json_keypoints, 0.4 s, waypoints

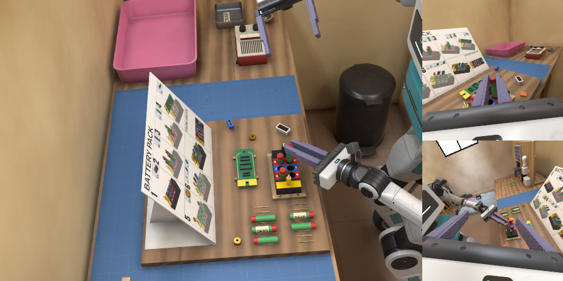R 455 -106 363, -12 90 -41, 90 -7 -42, 128. L 469 63 128, 71 -68 -18, -69 -72 0, 17. Base. Camera 606 1026 1266, 6 -66 -75, -100 1 -9
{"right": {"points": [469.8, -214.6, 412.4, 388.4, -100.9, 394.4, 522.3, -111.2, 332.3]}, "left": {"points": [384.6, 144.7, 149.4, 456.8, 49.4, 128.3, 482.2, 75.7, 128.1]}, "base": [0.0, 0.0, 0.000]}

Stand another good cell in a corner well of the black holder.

{"left": {"points": [384.7, 144.7, 120.8, 462.6, 55.3, 99.7, 476.5, 69.7, 99.5]}, "base": [-0.2, 0.0, 0.000]}
